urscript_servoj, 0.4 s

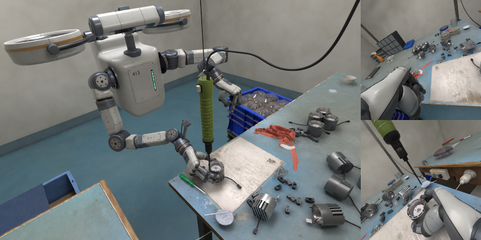R joints 17 7 -42 93 -38 -53 132, 556 3 41, 70 58 -42, 63 -77 0, 51, tips 16 14 124, 24 79 125, 6 80 125, -10 43 56, -22 42 51. L joints 77 70 -74 135 46 -87 91, 430 225 156, 16 -8 -98, -90 -43 -11, 0, tips 21 -44 80, 18 -47 124, 6 -44 75, -10 -40 66, -22 -39 60. Torso joints 591. Camera 953 -381 614, -72 46 -52, 60 79 -11
servoj([0.3006, 0.1168, -0.7262, 1.6275, -0.6552, -0.9178, 2.3065]) # right
rq_move(120) # right
set_thumb([0.016, 0.014, 0.124]) # right
set_index([0.024, 0.079, 0.125]) # right
set_middle([0.006, 0.080, 0.125]) # right
set_ring([-0.010, 0.043, 0.056]) # right
set_little([-0.022, 0.042, 0.051]) # right
servoj([1.3390, 1.2289, -1.2918, 2.3557, 0.8015, -1.5194, 1.5820]) # left
rq_move(255) # left
set_thumb([0.021, -0.044, 0.080]) # left
set_index([0.018, -0.047, 0.124]) # left
set_middle([0.006, -0.044, 0.075]) # left
set_ring([-0.010, -0.040, 0.066]) # left
set_little([-0.022, -0.039, 0.060]) # left
set_torso([0.591])

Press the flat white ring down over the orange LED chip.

servoj([0.2951, 0.0980, -0.7120, 1.5773, -0.7085, -0.9059, 2.3490]) # right
rq_move(161) # right
set_thumb([0.017, 0.023, 0.123]) # right
set_index([0.024, 0.075, 0.125]) # right
set_middle([0.006, 0.076, 0.124]) # right
set_ring([-0.011, 0.043, 0.056]) # right
set_index([0.017, -0.047, 0.124]) # left
